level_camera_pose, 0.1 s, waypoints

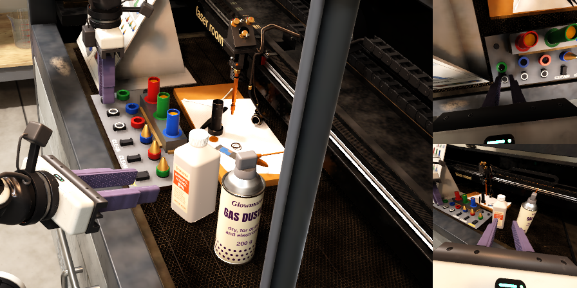R -67 585 724, 66 37 65, 70 0 -71, 41. L -181 697 1172, 0 100 0, 36 0 -93, 24. Base. Camera 726, 5 57 82, 100 -8 0
R483646431566537565570500429041 L455674543500600500536500407024 B500500500

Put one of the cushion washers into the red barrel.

L455673543500600499537499407014
